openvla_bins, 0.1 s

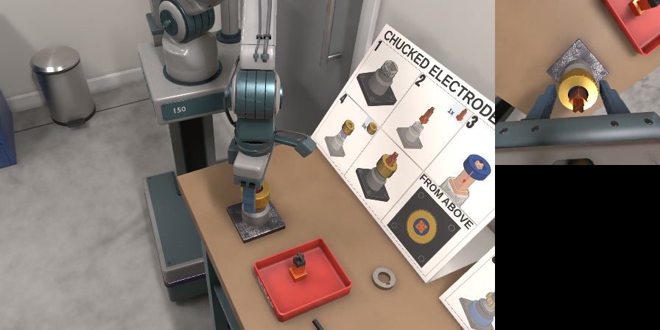R 13 50 837, 0 70 71, -25 69 -68, 64. Base. Camera 712, -1 -70 -71

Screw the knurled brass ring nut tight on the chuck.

128 128 128 128 99 99 147 128 128 128
